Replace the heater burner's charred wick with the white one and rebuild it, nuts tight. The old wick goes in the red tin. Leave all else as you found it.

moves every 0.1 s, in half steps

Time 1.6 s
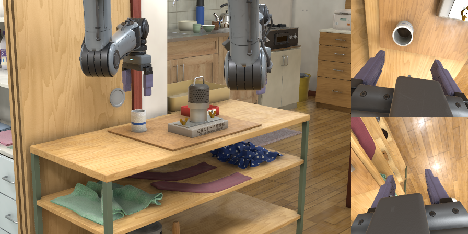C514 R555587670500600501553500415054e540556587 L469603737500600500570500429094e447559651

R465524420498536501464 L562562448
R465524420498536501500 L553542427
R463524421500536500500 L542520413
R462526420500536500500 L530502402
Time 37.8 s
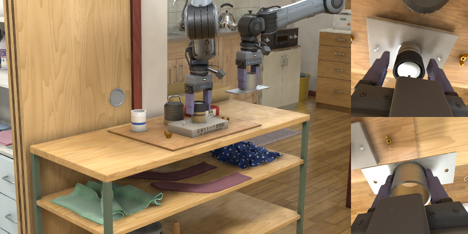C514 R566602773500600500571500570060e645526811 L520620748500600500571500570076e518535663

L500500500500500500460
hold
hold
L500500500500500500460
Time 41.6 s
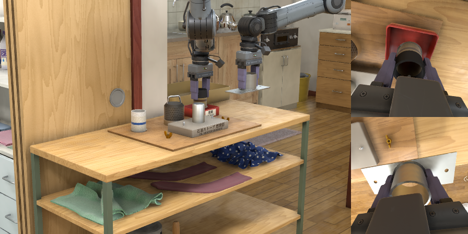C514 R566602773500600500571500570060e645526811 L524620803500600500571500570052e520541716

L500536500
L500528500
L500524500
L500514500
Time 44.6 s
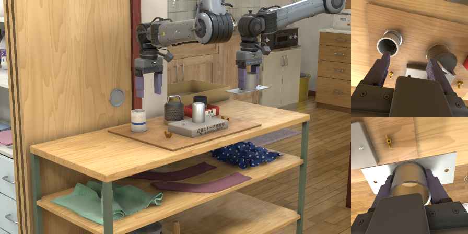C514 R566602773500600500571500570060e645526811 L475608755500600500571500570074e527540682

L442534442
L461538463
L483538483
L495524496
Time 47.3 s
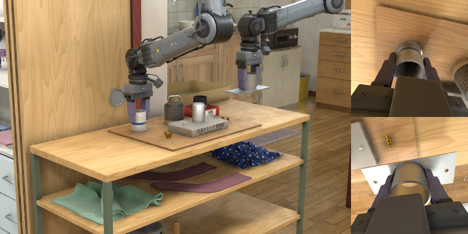C514 R566602773500600500571500570060e645526811 L468627747500600500571500570051e527541687

L500478500
L500454500
L505432501
L517418501
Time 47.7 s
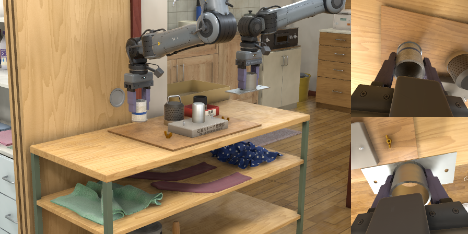C514 R566602773500600500571500570060e645526811 L468616747500600500571500570051e530540684

L545426501
L571444502
L587458501
L593464503
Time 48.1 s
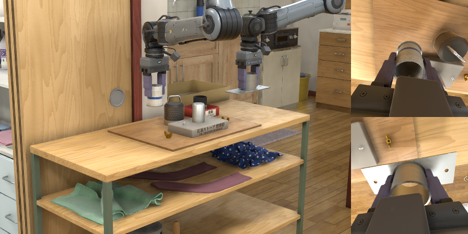C514 R566602773500600500571500570060e645526811 L484604747500600500571500570051e532537673

L592466505
L594468504
L595474503
L595482503
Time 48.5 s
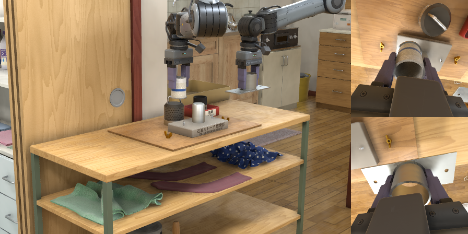C514 R566602773500600500571500570060e645526811 L505597748499600500571501570051e522533660

L586490504
L572498503
L550506502
L529514501
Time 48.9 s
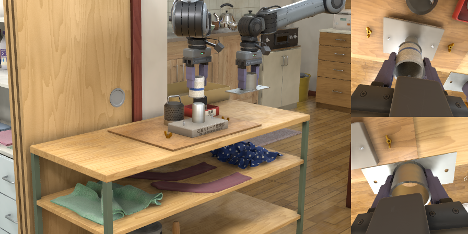C514 R566602773500600500571500570060e645526811 L519598748500600500571500570051e509532659

L513518502
L504520502
L501512502
L500504500
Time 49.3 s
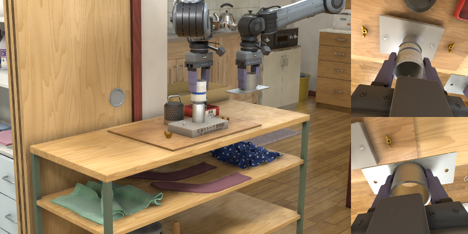C514 R566602773500600500571500570060e645526811 L520601748500600500571500570051e510533660

hold
hold
L498512501
L498524501
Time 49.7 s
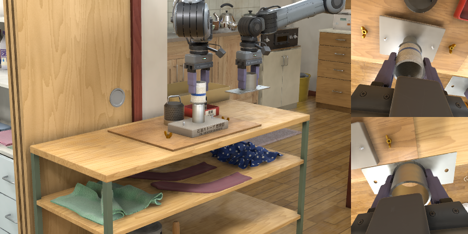C514 R566602773500600500571500570060e645526811 L520603748500600500571500570051e510533660

L500528500
L500530500
L498540501
L500548500
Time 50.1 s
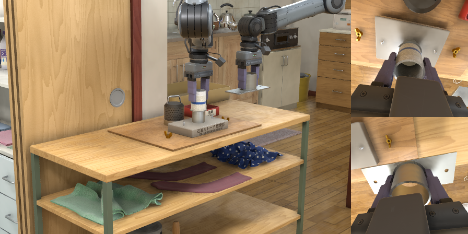C514 R566602773500600500571500570060e645526811 L520611748500600500571500570051e513533661

L500546500
L500538500
L500530500
L500524500
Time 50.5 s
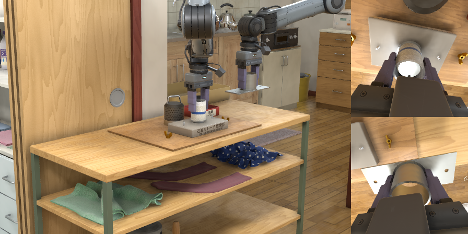C514 R566602773500600500571500570060e645526811 L520619748500600500571500570051e515534663

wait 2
L498500501
hold
L500500500500500500521
hold
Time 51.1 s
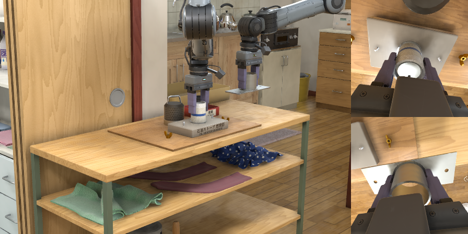C514 R566602773500600500571500570060e645526811 L520620748500600500571500570051e516535663

hold
hold
hold
hold
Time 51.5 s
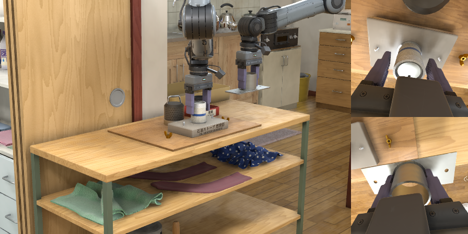C514 R566602773500600500571500570060e645526811 L520620748500600500571500570072e516535663

L500496500
L500476500
L496454498
L485440486
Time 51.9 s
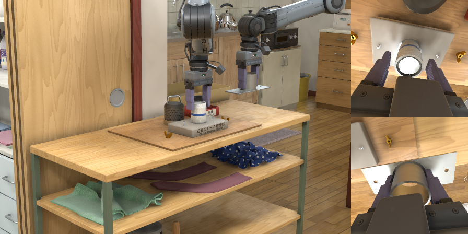C514 R566602773500600500571500570060e645526811 L520615748500600500571500570072e515534662

L471438471
L451460450
R496500498 L433488435
R482500490 L425502426
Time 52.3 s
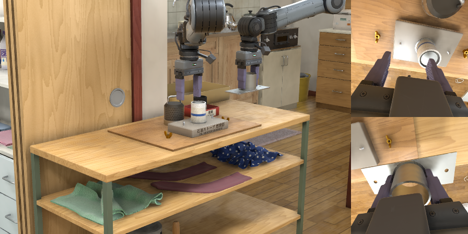C514 R566602773500600500571500570060e645526811 L509606738500600500571500570072e524528652

R460500480 L424506424500500500460
R436500466 L430522430501500502460
R420502457 L441538440499500503460e558496531
R411502453 L463546462498500501500e511506519
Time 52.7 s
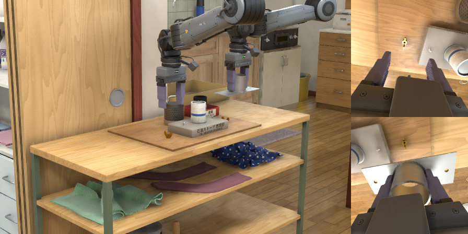C514 R553603766500600500571500570060e633534805 L495610723500600500571500570069e546524656

R408502452 L485542486500500500460
R411500453 L499528498500500500468
R413500452
R417502454
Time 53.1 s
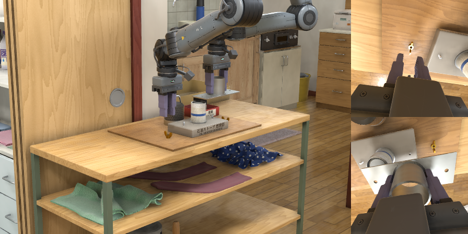C514 R533604755500600501571499570060e614541795 L493617722500600500572500570022e544525657

R424502459
R448506471
R469512484
R486516492
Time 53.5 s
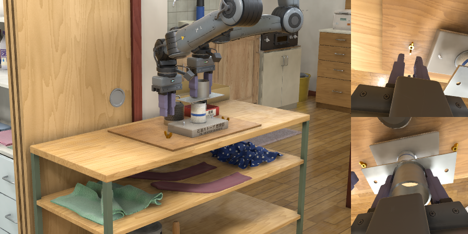C514 R521605749500600500571500570060e601542790 L493616722500600500571500570022e544525657

R493518497
hold
R500502500
hold
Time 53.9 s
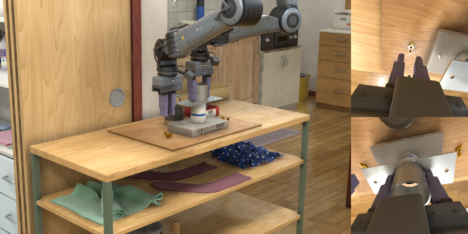C514 R520608748500600500571500570060e600542789 L493616722500600500571500570022e544525657

R500500500
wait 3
R500504500
R497508499
R497508499
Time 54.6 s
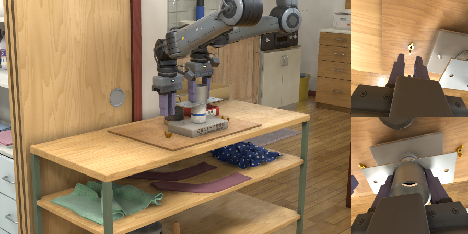C514 R520609748500600500571500570060e600542789 L493616722500600500571500570022e544525657

R500506500
R500506500
R500506500
R500510500
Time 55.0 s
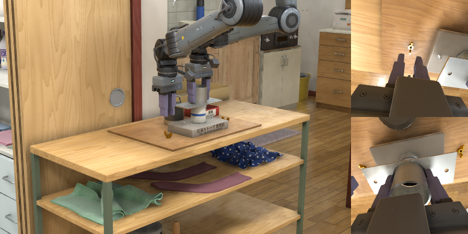C514 R520610748500600501571499570060e599542790 L493616722500600500571500570022e544525657

R500498500
hold
hold
hold
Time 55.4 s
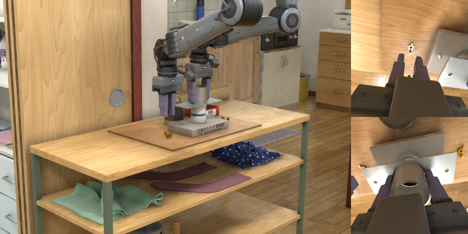C514 R520610748500600500571500570060e599543789 L493616722500600500571500570022e544525657

hold
hold
R502492499
R502486499
hold
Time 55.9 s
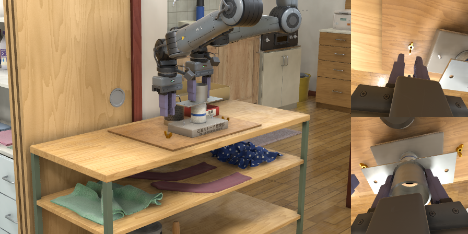C514 R520608748500600500571500570060e600542789 L493616722500600500571500570022e544525657

R500496500
hold
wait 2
R498504501
R497508502
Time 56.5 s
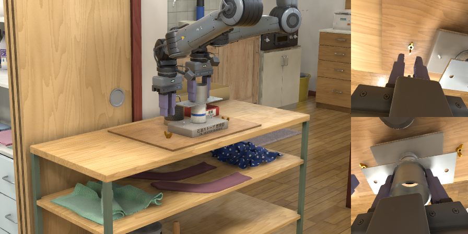C514 R520609748500600500571500570060e600542789 L493616722500600500571500570022e544525657

R497508502
R498506501
R500506500
R500506500
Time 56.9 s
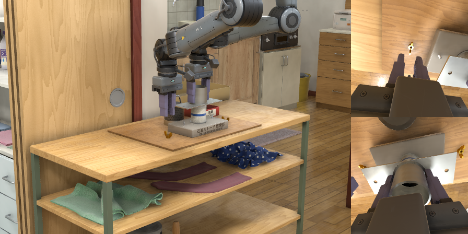C514 R520610748500600500571500570060e599542789 L493616722500600500571500570022e544525657

R500506500
R500508500
R500510500
R500510500
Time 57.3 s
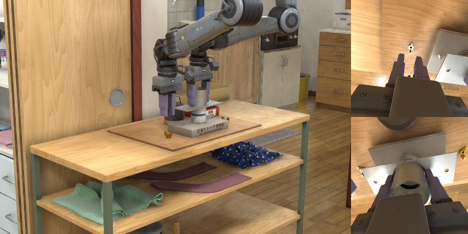C514 R520612748500600500571500570060e599542789 L493616722500600500571500570022e544525657

R500510500
R500510500
R500510500
R500510500
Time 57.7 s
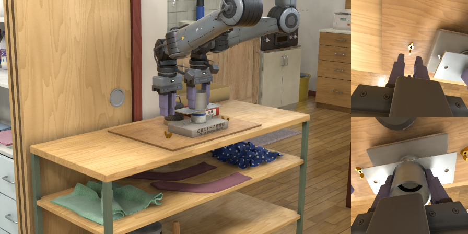C514 R520615748500600500571500570060e598542790 L493616722500600500571500570022e544525657

R500510500
R500510500
R501510502
R501510502
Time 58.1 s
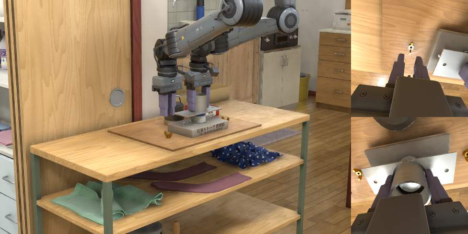C514 R520617748500600500571500570060e598542790 L493616722500600500571500570022e544525657

R500510500
R499510498
R500510500
R500510500
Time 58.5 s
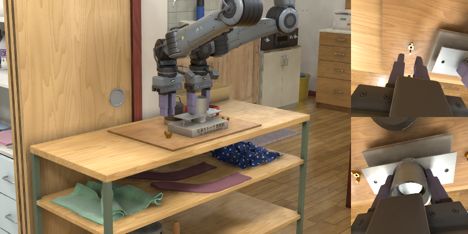C514 R520620748500600500571500570060e597542790 L493616722500600500571500570022e544525657

R500510500
R500510500
R500510500
R500510500
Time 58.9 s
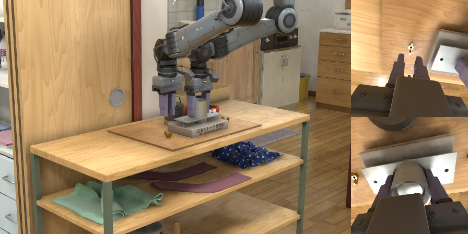C514 R520622748500600500571500570060e597542790 L493616722500600500571500570022e544525657

R500510500
R500510500
R500510500
R499510498
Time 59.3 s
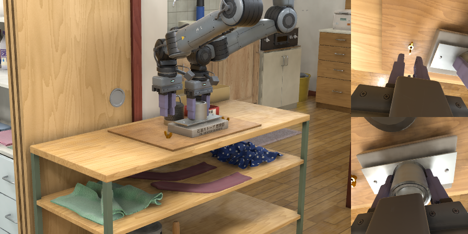C514 R520625749500600500571500570060e596542789 L493616722500600500571500570022e544525657

R499510498
R500508500
R501504502
hold
R500500500
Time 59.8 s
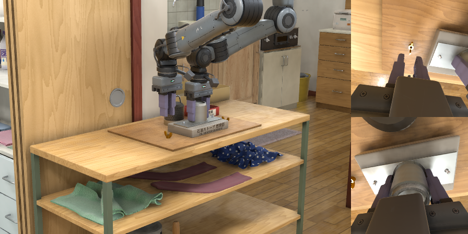C514 R520626748500600500571500570060e595542789 L493616722500600500571500570022e544525657

hold
R500502500500500500518
hold
hold
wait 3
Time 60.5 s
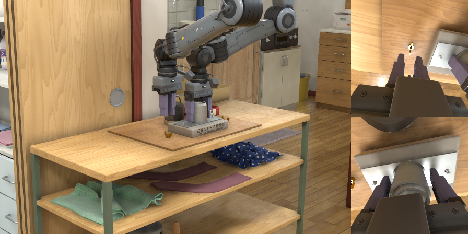C514 R520626748500600500571500570078e595542789 L493616722500600500571500570022e544525657

R500496500
R500474500
R500450500
R500424500
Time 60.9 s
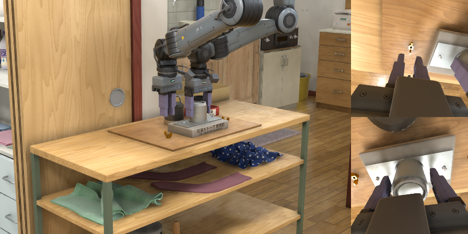C514 R520621748500600500571500571078e597542789 L493616722500600500571500570022e544525657

R508412505
R532434530
R558468558
R575492574
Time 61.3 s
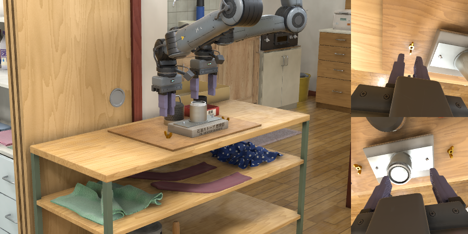C514 R526607755500600500571500570078e608542793 L493616722500600500571500570022e544525657

R578502575 L501504502
R574516570 L503520501
R568532567502500499460 L504536502
R550558549502500499460 L504542502
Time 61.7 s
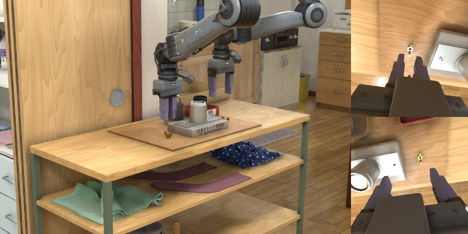C514 R543610770500600500571500571078e627538798 L494621722500600500571500570022e542526657

R529578529500500500460e509494523 L500538500
R513574513500500500460 L499522498
R503554505500500500461
R500528500
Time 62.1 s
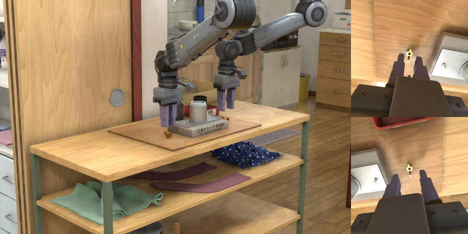C514 R547625774500600500571500571038e626537802 L494626722500600500571500570022e540527658

hold
hold
hold
hold
hold
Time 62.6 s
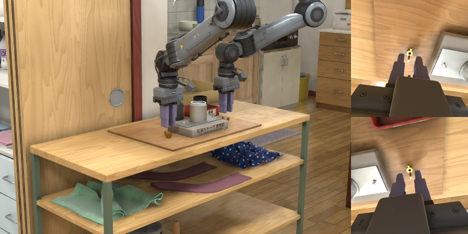C514 R546626774500600500571500571022e626537802 L494626722500600500571500570022e540527658

R498516501 L500516500
R498530504500498500500 L498530501
R498534504 L497534502
R500528500 L499530503
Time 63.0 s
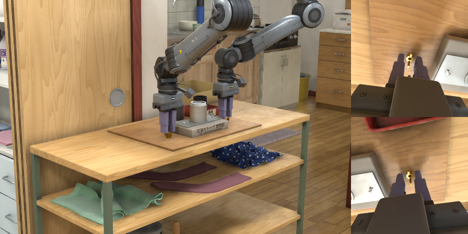C514 R546632775500600500570500571022e623538802 L493632722500600500571500570022e538529659

R502518499 L503518501
L500504500500498500500
hold
R498498501500500500478 L500500500500500500478
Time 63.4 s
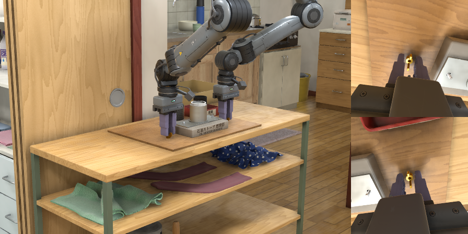C514 R546633775500600500570500571022e623538802 L494633722500600500571500571022e537530660

hold
hold
hold
hold
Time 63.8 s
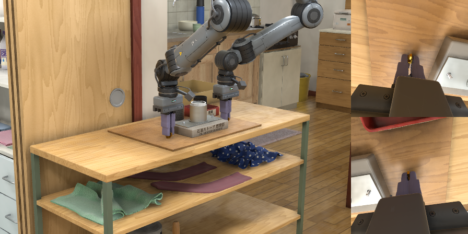C514 R546633775500600500570500571003e623538802 L494633722500600500571500570004e537530660

hold
hold
hold
R500478500 L500476500
R499452498 L501452502
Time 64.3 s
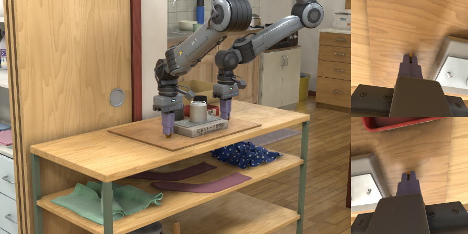C514 R546631775500600500570500571003e623538802 L494631722500600500571500570003e538529659

R496432493 L506432506
R489424486500496500500 L515422514500496500500
R470442469500484500500 L529442529500482500500
R454472455502472499500 L543474544500472500500
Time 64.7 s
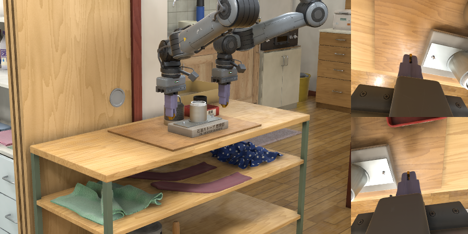C514 R543617771500600500566500575003e625538800 L497617726500600500567500574003e542526656

R449492454502470499500 L545492548500470500500
R455500457500474500500 L542500543500474500500
R473506470498484501500 L531508528500484500500
R486510485498492501500 L517512513500492500500
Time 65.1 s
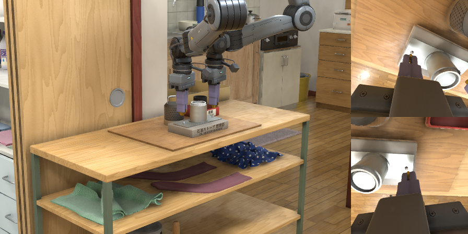C514 R534616762500600501551499586003e614541798 L506617734500600500552500585003e534528656

R494516494 L507514508
R498516497 L505516504
R500510500 L501510502
hold
